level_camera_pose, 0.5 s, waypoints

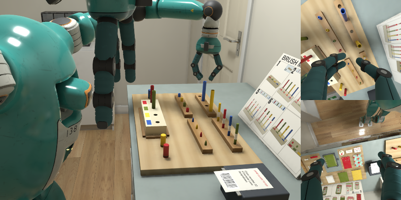R -43 121 336, 0 100 0, 4 0 100, 126, tips 0 -75 146, 12 74 147, -12 74 147. L 212 306 1012, -1 100 -1, 91 0 -42, 24, tips 0 21 145, 12 -20 146, -12 -20 147. Base. Camera 493, 1 37 93, 100 -1 0
R489530334500600500504500600126t500500500i500500500m500500500 L553577503499600499591500458024t500500500i500500500m500500500 B500500500

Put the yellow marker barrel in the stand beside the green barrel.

L561583504500600500591500458024i500499500m500499500
